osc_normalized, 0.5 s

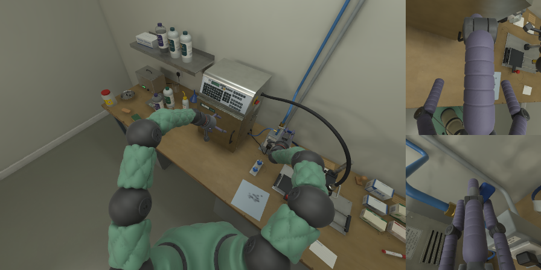R 640 -645 313, 72 -70 -2, -65 -66 -37, 31. L 673 -181 380, 25 -65 -72, -2 -75 67, 102. Camera 50 -11 1121, 61 -7 -79, -11 -99 0

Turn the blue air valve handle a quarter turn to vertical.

[0.048, 0.048, 0.122, -0.387, 0.383, 0.009, 0.99, -0.003, 0.003, 0.001, 0.000, 0.000, 0.000, -1.00]
